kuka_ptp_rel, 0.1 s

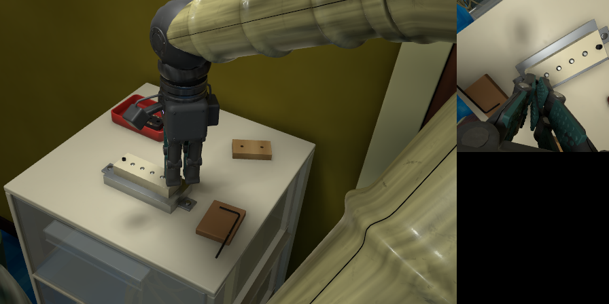R joints 151 24 50 126 -44 -60 116, 509 -17 934, 0 0 -100, 74 68 0, 6. Torso joints 418. Camera 15 -325 1446, 71 33 -63, 47 -88 7

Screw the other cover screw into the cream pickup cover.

PTP_REL {A1 0.62, A2 -0.38, A3 -0.60, A4 0.10, A5 0.71, A6 0.46, A7 2.85}
GRIP(0.0)
